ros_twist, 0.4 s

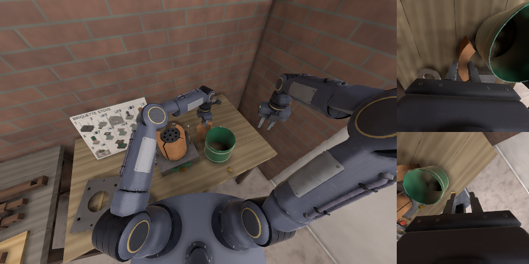R 427 -344 1104, 0 0 -100, -37 -93 0, 32. L 592 -78 951, 0 0 -100, -96 -28 0, 25. Base. Camera 46 -5 1592, 60 -4 -80, -6 -100 0

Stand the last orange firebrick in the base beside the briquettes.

right_twist: {linear: {x: 0.000, y: 0.000, z: 0.000}, angular: {x: 0.00, y: 0.00, z: 0.00}}
right_gripper: {position: 0.032}
left_twist: {linear: {x: 0.002, y: -0.001, z: 0.030}, angular: {x: 0.00, y: -0.01, z: 0.00}}
left_gripper: {position: 0.000}
cmd_vel: {linear: {x: 0.000, y: 0.000}, angular: {z: 0.000}}
